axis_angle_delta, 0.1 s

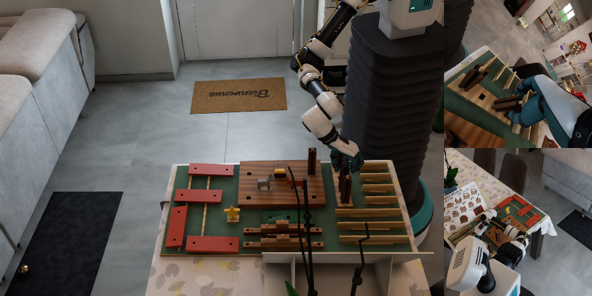R 431 -393 130, 18 -4 -98, 23 97 0, 38, tips 15 21 124, 24 73 125, 7 73 125, -10 40 66, -22 39 59. Base. Camera 1486 -908 1254, -75 8 -66, 18 98 -9

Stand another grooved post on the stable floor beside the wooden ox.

position: 0.0 0.0 0.0; gripper: 2.8; thumb: 0.0 0.5 0.0; index: 0.0 -0.5 0.0; middle: 0.0 -0.5 0.0; ring: 0.0 0.0 0.0; little: 0.0 0.0 0.0
base: 0.0 0.0 0.0
